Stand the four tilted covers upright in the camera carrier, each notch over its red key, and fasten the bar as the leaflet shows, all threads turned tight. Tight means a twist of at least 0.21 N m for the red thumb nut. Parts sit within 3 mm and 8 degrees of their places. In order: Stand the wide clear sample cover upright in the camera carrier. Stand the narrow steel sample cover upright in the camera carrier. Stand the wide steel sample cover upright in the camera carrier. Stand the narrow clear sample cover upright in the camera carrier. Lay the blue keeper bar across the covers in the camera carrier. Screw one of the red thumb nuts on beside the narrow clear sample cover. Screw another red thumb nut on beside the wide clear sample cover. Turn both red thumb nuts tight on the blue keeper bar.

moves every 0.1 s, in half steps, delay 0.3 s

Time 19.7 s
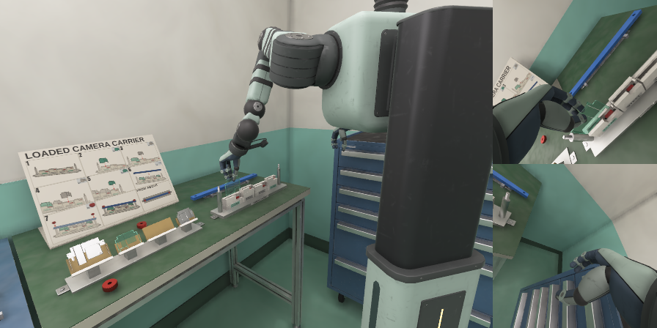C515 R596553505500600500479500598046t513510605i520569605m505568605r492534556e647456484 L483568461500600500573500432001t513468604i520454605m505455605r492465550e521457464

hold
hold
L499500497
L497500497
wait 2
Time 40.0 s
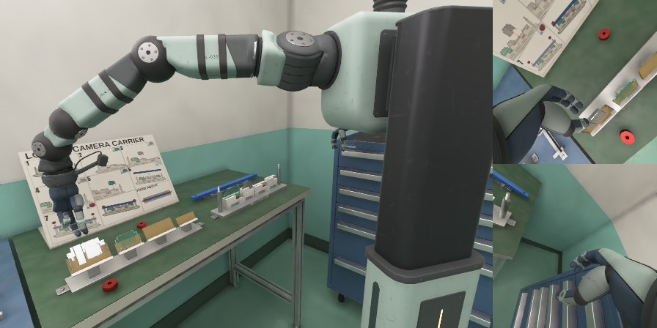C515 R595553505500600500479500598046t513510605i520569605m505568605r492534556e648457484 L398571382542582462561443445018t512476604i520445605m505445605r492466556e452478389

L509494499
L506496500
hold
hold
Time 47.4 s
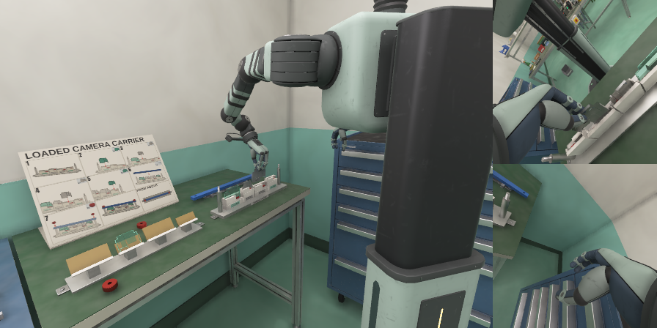C515 R596553505500600500479500598046t513510605i520569605m505568605r492534556e648456484 L509568490500600500426500567001t512469605i520457606m505455606r492465550e504477464

L501498496
L500498494
L500500494
hold
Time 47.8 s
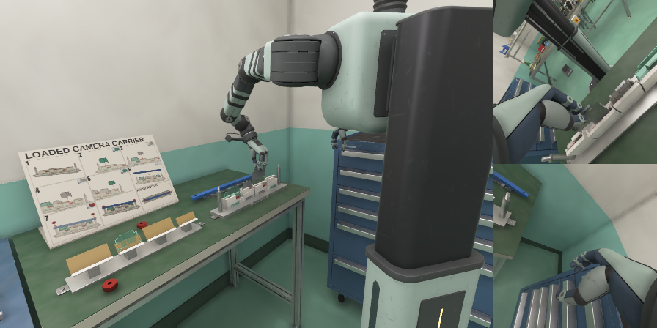C515 R596553505500600500479500598046t513510605i520569605m505568605r492534556e648456484 L509568490500600500426500567001t512469605i520457606m505455606r492465550e504477464

hold
hold
L501498496
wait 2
L505502497496496501500
L507504498491490503500
L506506500489488502500
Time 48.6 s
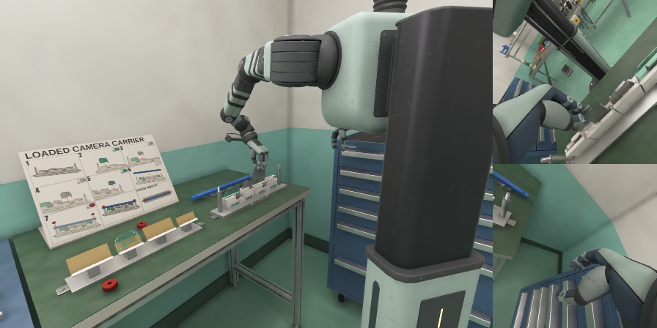C515 R596553505500600500479500598046t513510605i520569605m505568605r492534556e648456484 L509568490500600500426500567001t512469605i520457606m505455606r492465550e505476464

L507506498491490503500
L503506497495492503500
L503506497
L501506496
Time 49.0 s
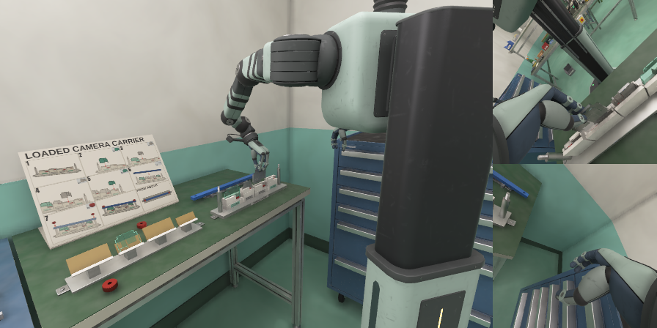C515 R596553505500600500479500598046t513510605i520569605m505568605r492534556e648456484 L510569490499600494422503563001t512469605i520457606m505455606r492465550e502480464

L501506496
L503504499
L504502499501500498500
L501504496503500497500
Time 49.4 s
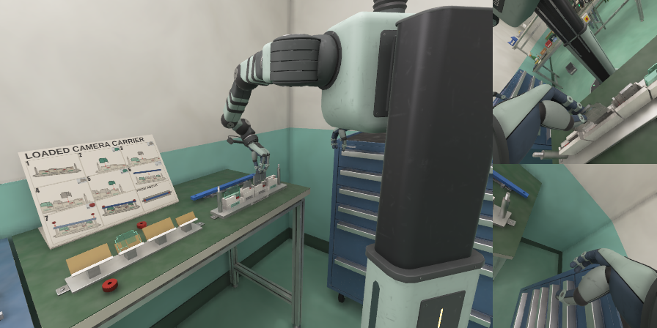C515 R596553505500600500479500598046t513510605i520569605m505568605r492534556e648456484 L510570490498600492420503560001t512469605i520457606m505455606r492465550e501482463

L498508493506500494500
L496512492508500494500
L496516492506500496500
L500518494
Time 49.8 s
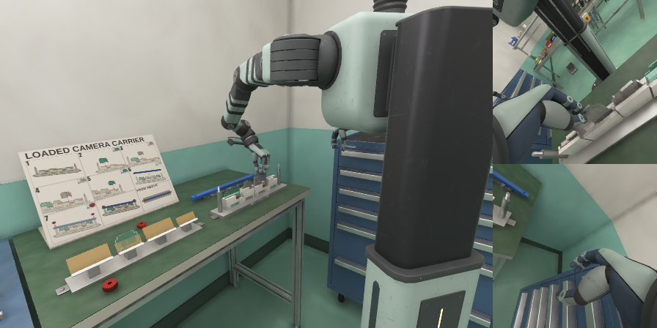C515 R596553505500600500479500598046t513510605i520569605m505568605r492534556e648456484 L510572490499600493420504560001t512469605i520457606m505455606r492465550e500483463

L501516496
L501508496
hold
L501498496
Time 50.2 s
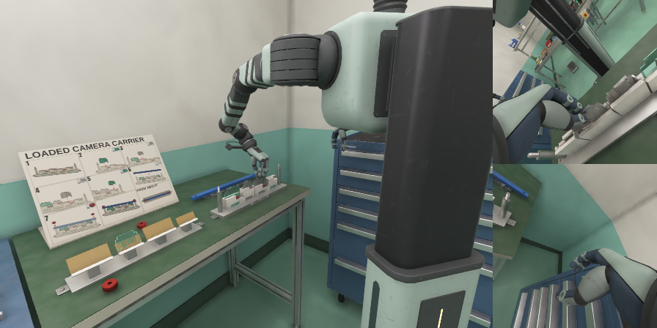C515 R596553505500600500479500598046t513510605i520569605m505568605r492534556e648456484 L510575490503600496420504560001t512469605i520457606m505455606r492465550e500485463

hold
Lt501494498i500502500m500502499
Lt500498500i500501500m500501500
Lt500501500i499500500m500499500
Li499500500
Lt500501500i499499500m500499500
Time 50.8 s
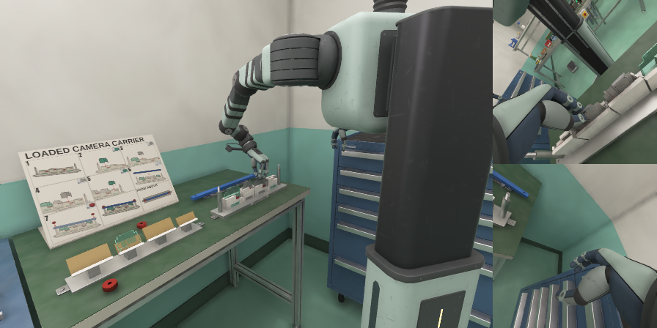C515 R596553505500600500479500598046t513510605i520569605m505568605r492534556e648456484 L510577490503600496420504560001t512469605i521456606m505455606r492465550e500486463

Lt500501500m500499500
Lt500503500i500496501m500497500
Lt501506499i501489500m500494500r500500502
Lt501508499i500485500m500492500r500501503
Lt500504499i500491498r500501504
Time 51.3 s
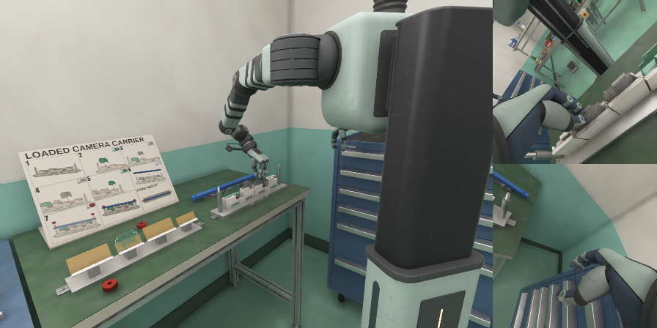C515 R596553505500600500479500598046t513510605i520569605m505568605r492534556e648456484 L510577490503600496420504560004t512471605i519456606m505454606r492465550e500486463

Lt500501500i500496499r500501503
Lt500498500i500501500r500500503
hold
hold
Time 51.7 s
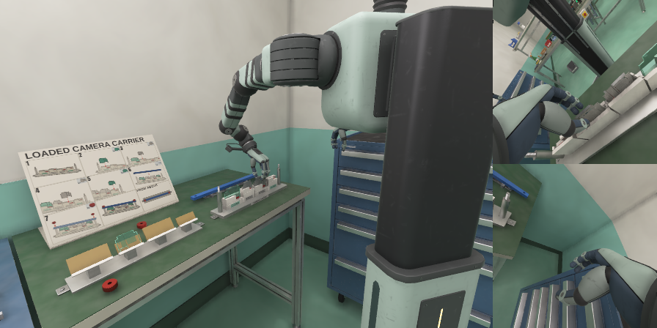C515 R596553505500600500479500598046t513510605i520569605m505568605r492534556e648456484 L510577490503600496420504560020t513478605i519445606m505446606r492466553e500486463

hold
L497484495502498501500
L491470490502494501500
L476464477503480503500
L455466464504464506500
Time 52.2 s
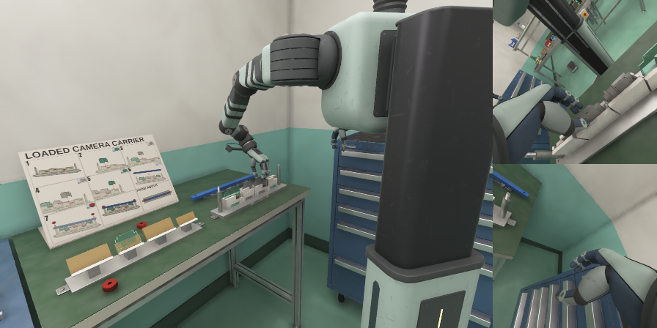C515 R596553505500600500479500598046t513510605i520569605m505568605r492534556e648456484 L510576490503600496420504560018t513476605i519445606m505445606r492466556e500486463

L436470451505448510500
L422476442504438512500
L417480440502436513500
L418482443502436513500e456454468
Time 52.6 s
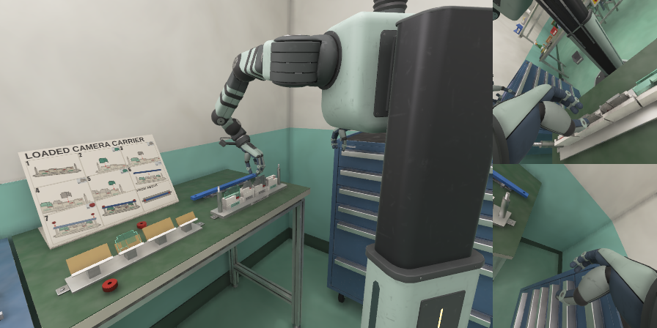C515 R596553505500600500479500598046t513510605i520569605m505568605r492534556e648456484 L502569485500600500410500543018t513476605i519445606m505445606r492466556e500475463

L419482441499434515500e453456463
L423486440497434514500
L427494435497436514500
L433502431495436515500
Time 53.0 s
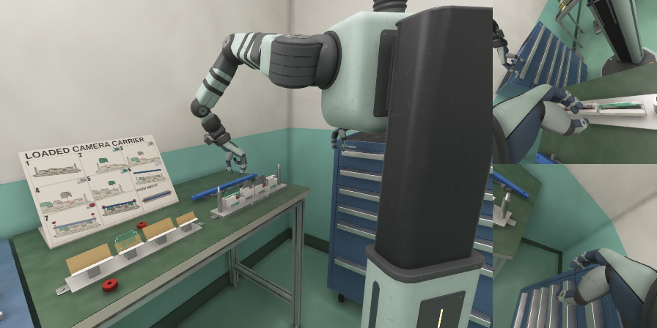C515 R595553505500600500479500598046t513510605i520569605m505568605r492534556e648456484 L484565472490599499401490495018t513476605i519445606m505445606r492466556e493462457

L437506430493436515500
L438508428492436512500
L436510428490436511500
L436510428489436509500
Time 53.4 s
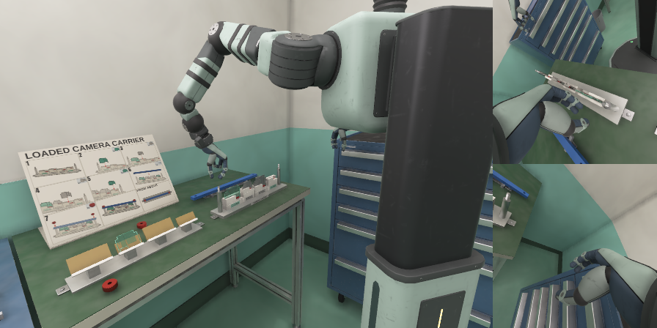C515 R595553505500600500479500598046t513510605i520569605m505568605r492534556e648456484 L468565457483598489416480449018t513476605i519445606m505445606r492466556e484456449

L436510428489434509500
L436510428487436508500
L434510427485436506500
L433510429486436504500
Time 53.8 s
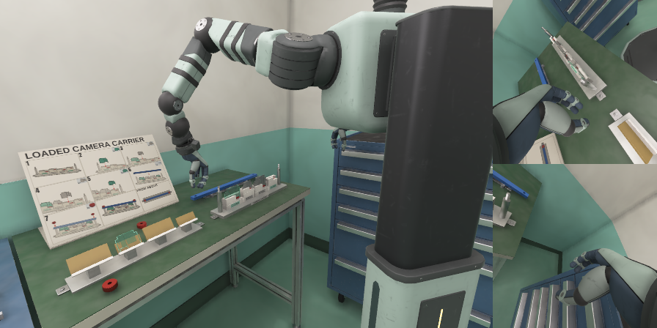C515 R595553505500600500479500598046t513510605i520569605m505568605r492534556e648457484 L453567441486595473452470418018t513476605i519445606m505445606r492466556e475455441

L433510429487436502500
L432508426485434501500
L433508425485434499500
L433510425486436497500
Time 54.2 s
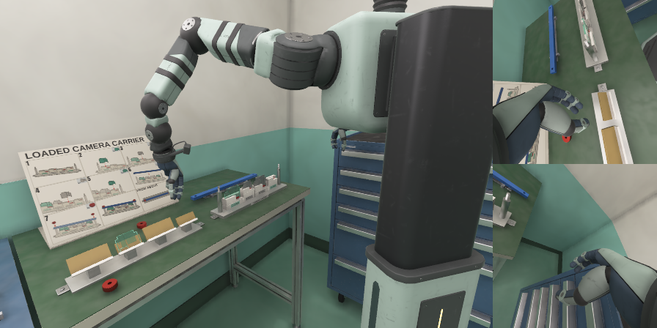C515 R595553505500600500479500598046t513510605i520569605m505568605r492534556e648457484 L439570425500591459497459409018t513476605i519445606m505445606r492466556e467457433

L434510427487436496500
L436510428487438494500
L447508438489448494500
L461504453492462497500
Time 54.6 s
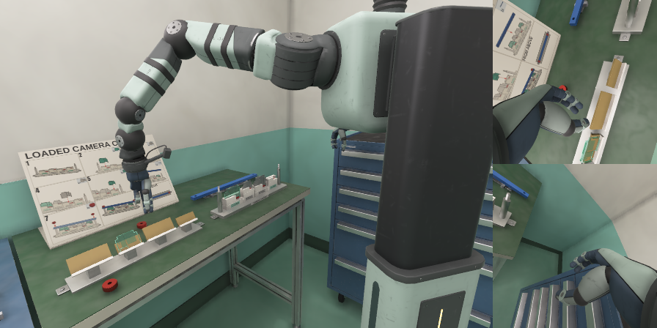C515 R595553505500600500479500598046t513510605i520569605m505568605r492534556e648457484 L424572408524586455538449423018t513476605i519445606m505445606r492466556e460462421

L479500476496480499500
L496498492
hold
hold
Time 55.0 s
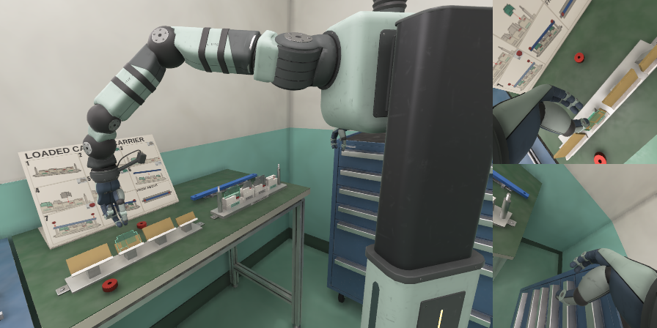C515 R595553505500600500479500598046t513510605i520569605m505568605r492534556e648457484 L414574396542582462560443444018t513476605i519445606m505445606r492466556e454469409

hold
hold
hold
hold
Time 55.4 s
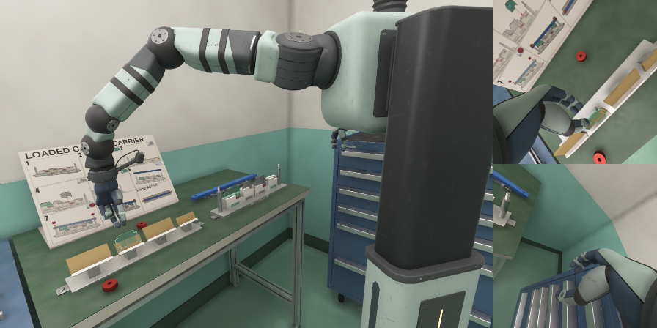C515 R595553505500600500479500598046t513510605i520569605m505568605r492534556e648457484 L414574396543582462560443444018t513476605i519445606m505445606r492466556e454469407

L504498501
hold
hold
hold
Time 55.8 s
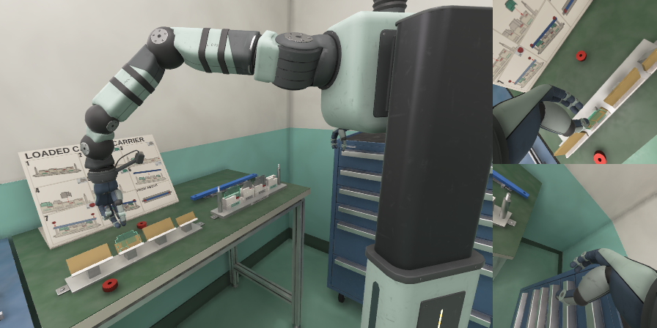C515 R595553505500600500479500598046t513510605i520569605m505568605r492534556e648457484 L414574396543582462560443444018t513476605i519445606m505445606r492466556e454469407

L504506495
L508514490501498503500
L509520486
L511520485
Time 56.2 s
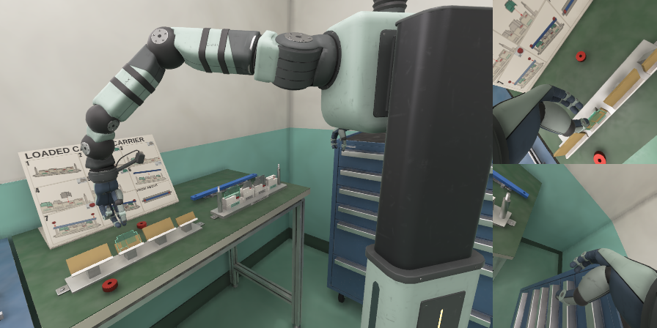C515 R595553505500600500479500598046t513510605i520569605m505568605r492534556e648457484 L414574396543582462560443444018t513476605i519445606m505445606r492466556e454469408

L511518487
L511514491
hold
hold
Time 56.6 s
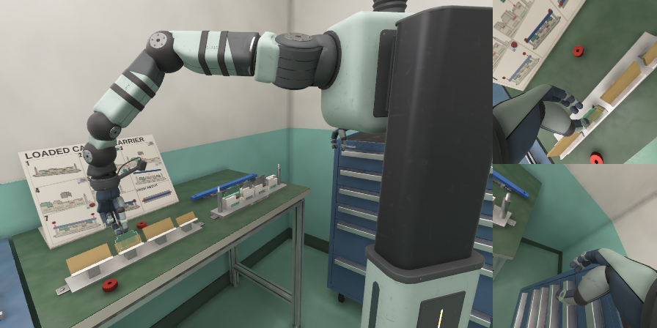C515 R595553505500600500479500598046t513510605i520569605m505568605r492534556e648457484 L415579394542583462561444445018t513476605i519445606m505445606r492466556e453472406

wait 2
Lt500498500i500503500m500503500
Lt500495500i500506500m500506500
Lt500495500i500506500
Lt500495500i500507499m500506499
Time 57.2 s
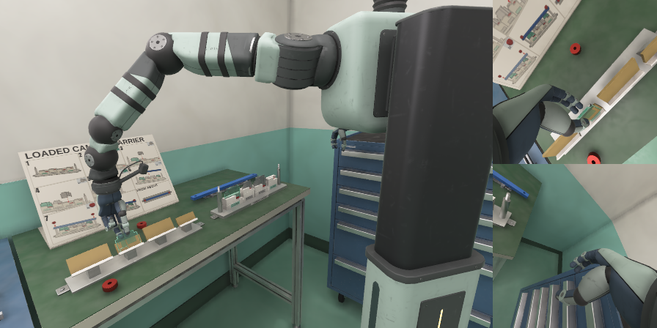C515 R595553505500600500479500598046t513510605i520569605m505568605r492534556e648457484 L416580393542582462561443445018t513476605i519445606m505445606r492466556e453473406

Lt500495500i500507500m500506500
Lt500495500i500506500m500506500
Lt500495500m500505500
Lt500496498i500503498m500501498r500500499
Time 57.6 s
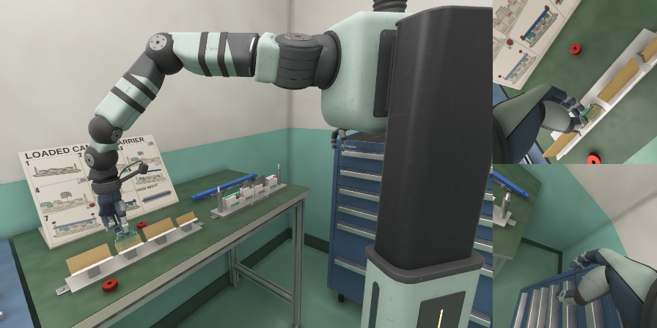C515 R595553505500600500479500598046t513510605i520569605m505568605r492534556e648457484 L416580393542583462561444445006t513471605i520453606m505452605r492466556e453473406

Lt501493497i499503498m500501498r500500498
Lr500500497
hold
Lt500495499m499502499r500500498
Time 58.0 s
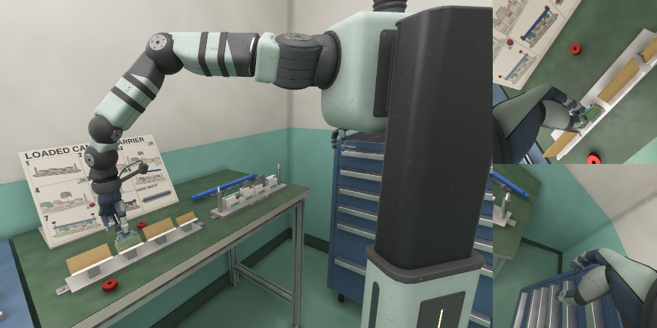C515 R595553505500600500479500598046t513510605i520569605m505568605r492534556e648457484 L416580393542583462561444445002t513469605i520456606m506455605r492466555e453473406

hold
Lr500500498
L500488500
L499476502502500501500
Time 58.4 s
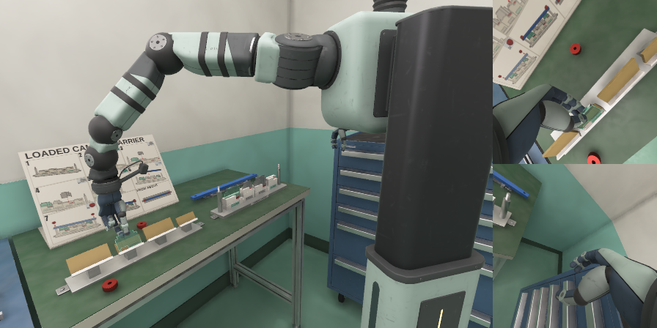C515 R595553505500600500479500598046t513510605i520569605m505568605r492534556e648457484 L416580393542583462561444445001t513469604i520455606m505454605r492466552e453473406

L503460499t501495498r500499499
L511446498501502503500
L524446510501514503500
L535454529503526503500
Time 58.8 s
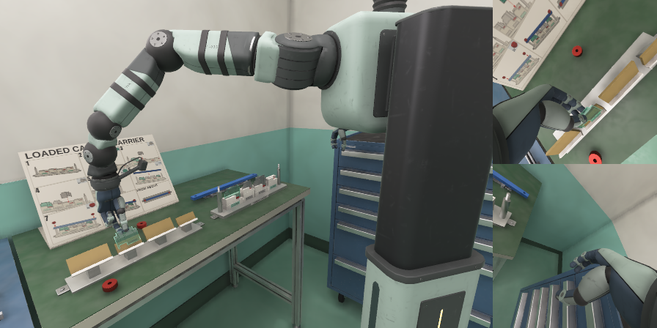C515 R595553505500600500479500598046t513510605i520569605m505568605r492534556e648457484 L416577394542583463561444444001t512469605i520455605m505454605r492466551e453471406

L547470556507540504500
L554484577509552505500
L558492585509558505500
L557494587509560503500
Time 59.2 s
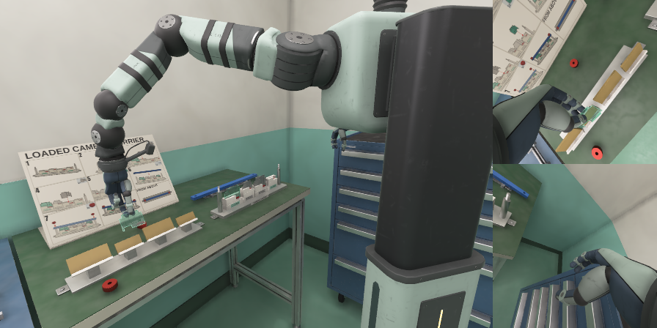C515 R595553505500600500479500598046t513510605i520569605m505568605r492534556e648457484 L421567398534585459554447435001t513469604i520455605m505454605r492465550e457462413

L557494587512560502500
L558494585512558502500
L558494585511558499500
L557494587511560498500
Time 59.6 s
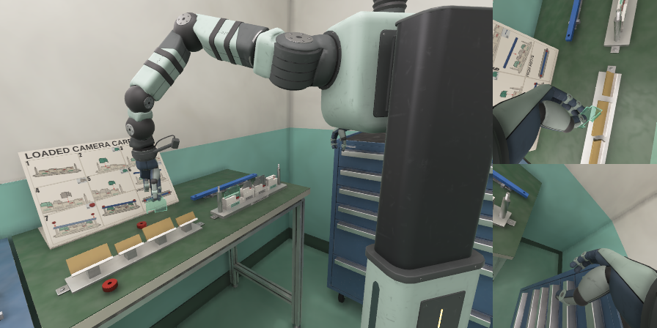C515 R595553505500600500479500598046t513510605i520569605m505568605r492534556e648457484 L432565417512589455522454414001t513469604i520455605m505454605r492465550e465456428

L557492587511560498500
L558492585511560498500
L556494584512560496500
L556494584511558493500
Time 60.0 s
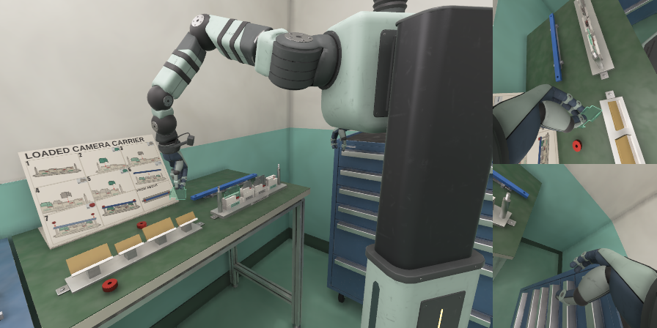C515 R595553505500600500479500598046t513510605i520569605m505568605r492534556e648457484 L444565437492592462481461410001t513469604i520455605m505454605r492465550e473454438

L554494584509558492500
L557494582509560492500
L562496580508560490500
L565496577508560490500
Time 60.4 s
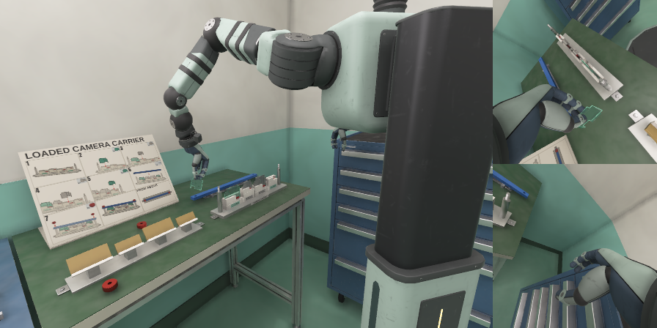C515 R595553505500600500479500598046t513510605i520569605m505568605r492534556e648457484 L455563456481595476442469425001t513469604i520455605m505454605r492465550e481454446

L568498574506560489500
L569498570504560489500
L571498572504562489500
L571498572502562488500
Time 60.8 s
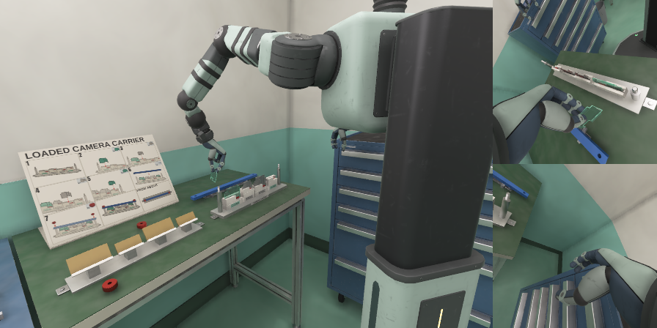C515 R595553505500600500479500598046t513510605i520569605m505568605r492534556e648456484 L469563475480597490412478458001t513469604i520455605m505454605r492465550e488458453

L571500572500560487500
L569502572500560487500
L563500563499554489500
Re502502501 L551500555500546494500e491598497
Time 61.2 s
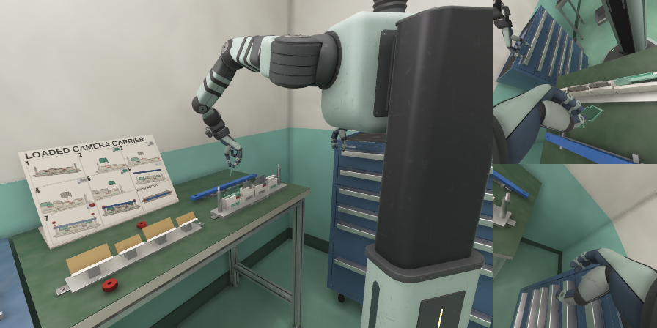C515 R595553505500600500479500598046t513510605i520569605m505568605r492534556e648456484 L484563492486599500401486502001t513469604i520455605m505454605r492465550e492465458

L547498549500542494500e511584504
L558500541496542492500
L576506526496540492500
L583516496497532495500
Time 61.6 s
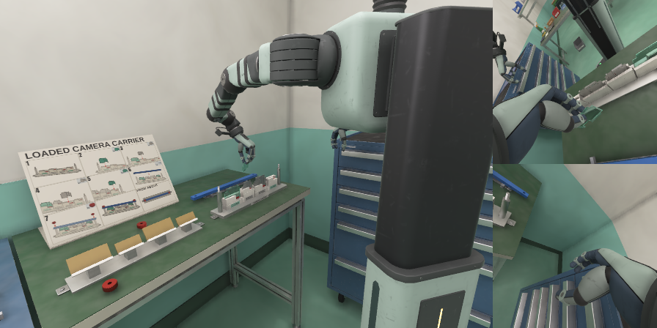C515 R595553505500600500479500598046t513510605i520569605m505568605r492534556e648456484 L497563506493600503409493540001t513469604i520455605m505454605r492465550e491484459

L583522473499522497500
L567520463499514497500
L549514468499508497500
L525506481
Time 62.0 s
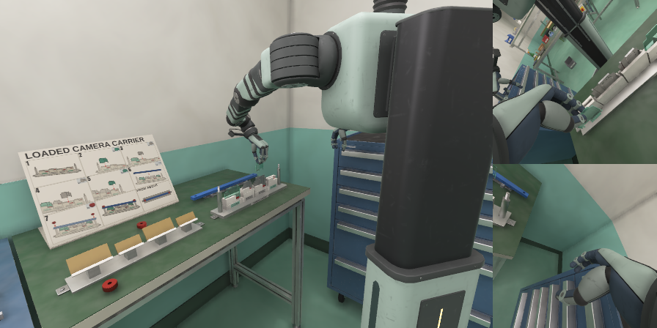C515 R596553505500600500479500598046t513510605i520569605m505568605r492534556e648457484 L512566510499600501422498563001t513469604i520455605m505454605r492465550e500496462

hold
hold
hold
L500498494
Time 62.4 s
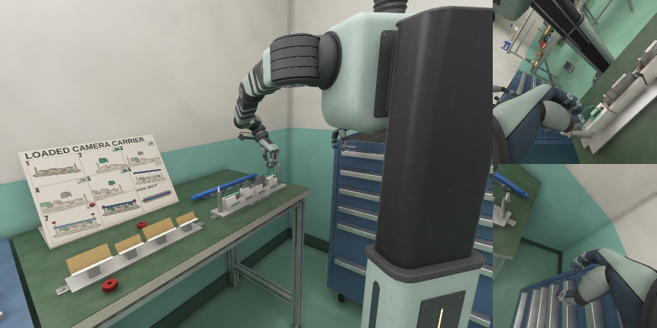C515 R596553505500600500479500598046t513510605i520569605m505568605r492534556e648457484 L521569506500600501425499567001t513469604i520455605m505454605r492465550e504493464

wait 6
L500500494
Le501514498
L500498494
hold
